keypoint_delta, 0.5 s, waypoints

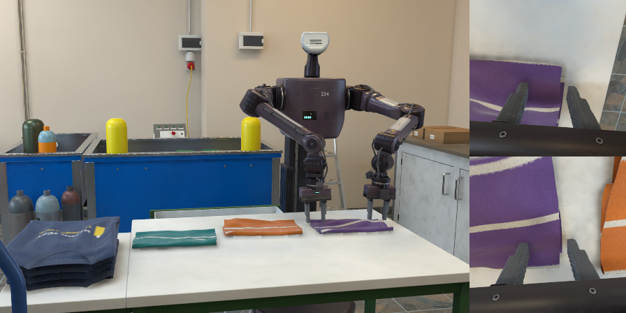R 305 522 1796, 5 100 1, -99 5 -13, 48. L 544 521 1828, -5 100 0, 99 5 13, 48. Base. Camera 1349, 0 16 99, 100 0 0

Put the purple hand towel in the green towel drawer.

R500516500495500499505500501 L500516500494500499506500501 B500500500
